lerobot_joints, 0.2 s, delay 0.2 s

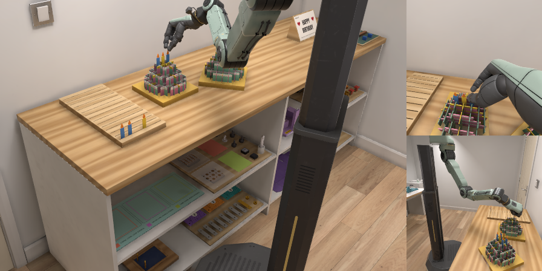R joints 57 37 69 40 -79 -12, 596 -468 205, 29 42 -86, 85 -53 2, 0, tips 20 43 149, 21 69 150, 8 52 89, -13 48 79. Torso joints 737. Base. Camera -168 1098 914, 29 -78 -56, -93 -37 4
{"j1.pos": 56.8, "j2.pos": 37.2, "j3.pos": 69.1, "j4.pos": 39.9, "j5.pos": -79.2, "j6.pos": -12.4, "grip.pos": 0, "thumb_x.pos": 19.5, "thumb_y.pos": 43.1, "thumb_z.pos": 149.1, "index_x.pos": 21.5, "index_y.pos": 69.5, "index_z.pos": 150.0, "middle_x.pos": 8.0, "middle_y.pos": 52.2, "middle_z.pos": 89.5, "ring_x.pos": -13.3, "ring_y.pos": 48.4, "ring_z.pos": 79.4, "t1.pos": 736.7, "forward.pos": 0.0, "left.pos": 0.0, "turn_left.pos": 0.0}

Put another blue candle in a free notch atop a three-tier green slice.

{"j1.pos": 53.1, "j2.pos": 26.9, "j3.pos": 88.7, "j4.pos": 37.3, "j5.pos": -84.4, "j6.pos": -3.8, "grip.pos": 0, "thumb_x.pos": 19.5, "thumb_y.pos": 42.4, "thumb_z.pos": 149.1, "index_x.pos": 21.3, "index_y.pos": 69.6, "index_z.pos": 150.0, "middle_x.pos": 8.0, "middle_y.pos": 52.1, "middle_z.pos": 89.7, "ring_x.pos": -13.3, "ring_y.pos": 48.3, "ring_z.pos": 78.9, "t1.pos": 736.7, "forward.pos": 0.0, "left.pos": 0.0, "turn_left.pos": 0.0}
